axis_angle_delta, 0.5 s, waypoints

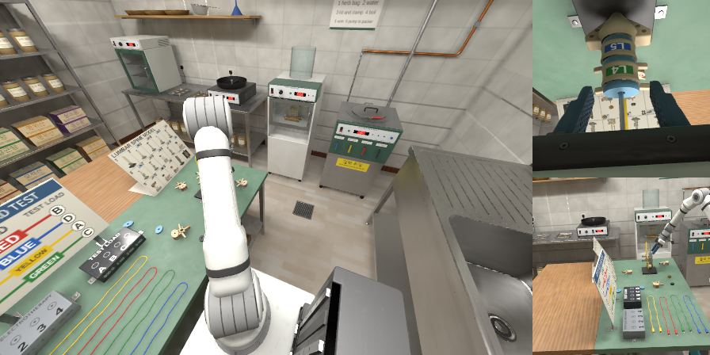R 499 -461 174, 58 -1 -81, 1 100 0, 61. Base. Head -68 43. Camera -46 73 777, 28 -68 -68, -93 -38 0

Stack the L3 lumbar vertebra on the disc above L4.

position: -1.3 4.9 2.4; rotation: 0.05 0.37 -0.93 17.7; gripper: 6.4
base: 0.0 0.0 0.0
